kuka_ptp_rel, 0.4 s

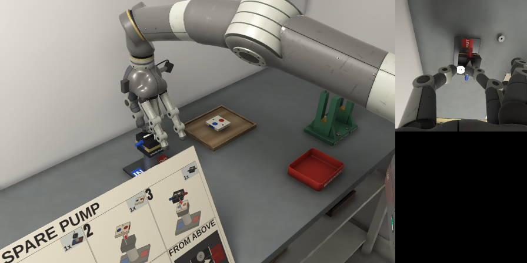R joints -3 68 -48 59 23 82 145, 742 -225 147, 0 0 -100, -88 47 0, 16, tips 0 -22 176, 30 114 166, 0 18 178, -30 114 166. Torso joints 833. Base. Camera 346 670 803, 22 -79 -57, -96 -29 3

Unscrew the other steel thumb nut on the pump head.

PTP_REL {A1 4.25, A2 -3.48, A3 10.60, A4 0.18, A5 -8.82, A6 -4.48, A7 -42.23}
GRIP(1.4)
SET_index({index_x 0.0, index_y -9.6, index_z 5.8})
SET_ring({ring_x 0.0, ring_y -9.5, ring_z 5.7})
